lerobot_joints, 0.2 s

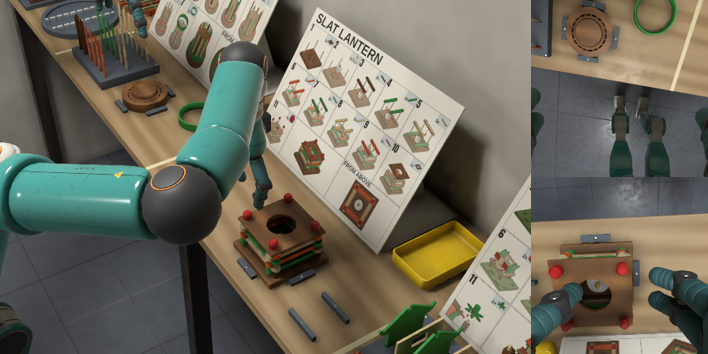R joints 125 97 -85 114 107 -90 -39, 456 -330 152, 0 0 -100, 12 99 0, 56, tips 0 -40 146, 12 33 147, -12 33 147. L joints 136 61 -75 91 -67 104 -27, 509 129 263, 0 0 -100, 0 -100 0, 126, tips 0 75 145, 12 -74 147, -12 -74 147. Torso joints 360. Base. Camera -110 -1078 953, 49 60 -64, 77 -63 0
{"right_j1.pos": 124.8, "right_j2.pos": 96.9, "right_j3.pos": -84.6, "right_j4.pos": 113.6, "right_j5.pos": 107.4, "right_j6.pos": -90.3, "right_j7.pos": -39.2, "right_grip.pos": 44, "right_thumb_x.pos": 0.0, "right_thumb_y.pos": -40.4, "right_thumb_z.pos": 146.1, "right_index_x.pos": 11.5, "right_index_y.pos": 32.8, "right_index_z.pos": 146.6, "right_middle_x.pos": -11.5, "right_middle_y.pos": 32.7, "right_middle_z.pos": 146.9, "left_j1.pos": 136.2, "left_j2.pos": 61.3, "left_j3.pos": -75.1, "left_j4.pos": 90.6, "left_j5.pos": -67.0, "left_j6.pos": 103.7, "left_j7.pos": -27.1, "left_grip.pos": 100, "left_thumb_x.pos": 0.0, "left_thumb_y.pos": 75.1, "left_thumb_z.pos": 145.4, "left_index_x.pos": 11.5, "left_index_y.pos": -74.1, "left_index_z.pos": 146.5, "left_middle_x.pos": -11.5, "left_middle_y.pos": -74.1, "left_middle_z.pos": 146.5, "t1.pos": 359.9, "forward.pos": 0.0, "left.pos": 0.0, "turn_left.pos": 0.0}

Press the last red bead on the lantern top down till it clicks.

{"right_j1.pos": 126.1, "right_j2.pos": 100.6, "right_j3.pos": -82.7, "right_j4.pos": 111.3, "right_j5.pos": 109.1, "right_j6.pos": -94.8, "right_j7.pos": -43.9, "right_grip.pos": 40, "right_thumb_x.pos": 0.0, "right_thumb_y.pos": -34.8, "right_thumb_z.pos": 145.6, "right_index_x.pos": 11.5, "right_index_y.pos": 33.1, "right_index_z.pos": 146.5, "right_middle_x.pos": -11.5, "right_middle_y.pos": 33.1, "right_middle_z.pos": 146.8, "left_j1.pos": 136.1, "left_j2.pos": 61.3, "left_j3.pos": -75.2, "left_j4.pos": 90.6, "left_j5.pos": -67.1, "left_j6.pos": 103.6, "left_j7.pos": -27.1, "left_grip.pos": 100, "left_thumb_x.pos": 0.0, "left_thumb_y.pos": 75.1, "left_thumb_z.pos": 145.4, "left_index_x.pos": 11.5, "left_index_y.pos": -74.1, "left_index_z.pos": 146.5, "left_middle_x.pos": -11.5, "left_middle_y.pos": -74.1, "left_middle_z.pos": 146.5, "t1.pos": 360.0, "forward.pos": 0.0, "left.pos": 0.0, "turn_left.pos": 0.0}
